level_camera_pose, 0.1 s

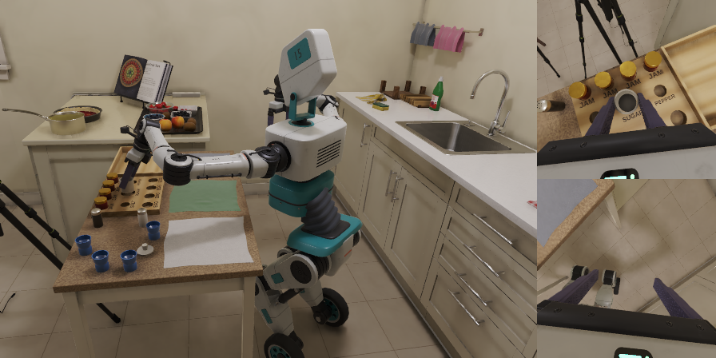R 80 604 1772, 0 100 0, 63 0 77, 128. L -529 671 1306, -45 89 4, 9 0 100, 51. Base. Camera 744, 2 44 90, 100 -4 0
R520651693500600500563500577128 L368668576455589504509500600051 B500500500

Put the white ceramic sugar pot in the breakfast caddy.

L368668576455589504509500600047
